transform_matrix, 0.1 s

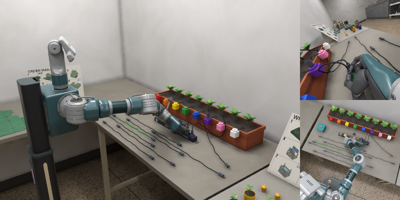R 697 -206 52, 74 -40 -54, -50 -86 -5, 2, tips 20 34 106, 20 58 107, 7 45 63, -11 43 56, -22 42 51. Base. Camera -341 -1390 836, 51 78 -35, 83 -56 -4
matrix: 0.446 -0.502 0.741 0.697 -0.312 -0.863 -0.397 -0.206 0.839 -0.054 -0.542 0.052; gripper: 0.002; thumb: 0.020 0.034 0.106; index: 0.020 0.058 0.107; middle: 0.007 0.045 0.063; ring: -0.011 0.043 0.056; little: -0.022 0.042 0.051
base: 0.000 0.000 0.000

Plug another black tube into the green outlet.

matrix: 0.449 -0.497 0.742 0.697 -0.313 -0.866 -0.390 -0.203 0.837 -0.057 -0.544 0.045; gripper: 0.000; thumb: 0.023 0.051 0.097; index: 0.022 0.041 0.096
base: 0.000 0.000 -0.001
